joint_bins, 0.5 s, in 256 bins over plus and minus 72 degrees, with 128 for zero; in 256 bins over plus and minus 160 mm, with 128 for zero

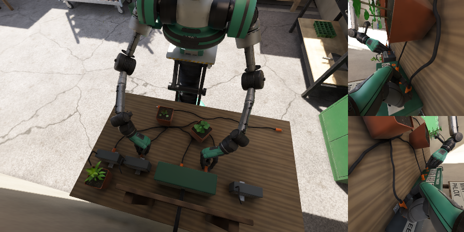R joints 42 24 -38 67 66 -62 -97, 603 -132 48, 53 -5 -85, -16 97 -16, 3, tips 16 34 124, 16 59 126, 7 45 63, -10 43 56, -22 42 51. L joints 28 27 -21 75 69 -55 -113, 601 191 45, 69 0 -72, 10 99 10, 4, tips 17 -32 124, 16 -59 125, 7 -45 63, -10 -43 56, -22 -42 51. Torso joints 342. Base. Camera 795 106 837, -48 -15 -86, -24 97 -3

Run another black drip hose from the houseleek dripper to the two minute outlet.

132 125 128 120 129 128 124 0 128 128 128 128 128 128 128 128 128 128 128 128 128 128 128 132 126 127 121 129 128 125 0 128 128 128 128 128 128 128 128 128 128 128 128 128 128 128 128 128 128 128
